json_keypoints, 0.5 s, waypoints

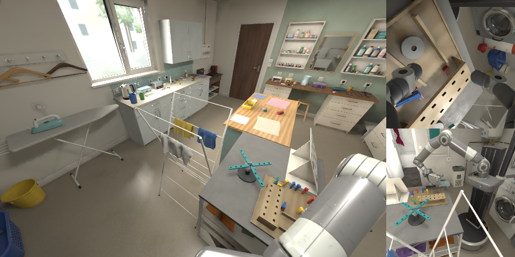R 351 -371 1009, -29 59 -75, -35 67 66, 72, tips 0 -56 176, 30 120 161, 0 39 168, -30 125 157. Base. Camera 27 169 1739, 80 12 -58, 14 -99 0
{"arm": {"points": [385.4, -442.1, 1099.4, 366.6, -402.1, 978.8, 334.6, -340.7, 1039.0], "thumb": [0.0, -55.7, 176.3], "index": [30.3, 120.5, 160.8], "middle": [0.0, 39.4, 168.2], "ring": [-30.3, 124.6, 157.2]}, "base": [0.0, 0.0, 0.000]}

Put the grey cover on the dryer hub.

{"arm": {"points": [400.6, -392.1, 1103.9, 377.0, -381.5, 982.5, 324.5, -359.2, 1011.5], "thumb": [0.0, -40.0, 170.4], "index": [30.3, 123.0, 158.3], "middle": [0.0, 31.7, 165.2], "ring": [-30.3, 123.1, 158.2]}}
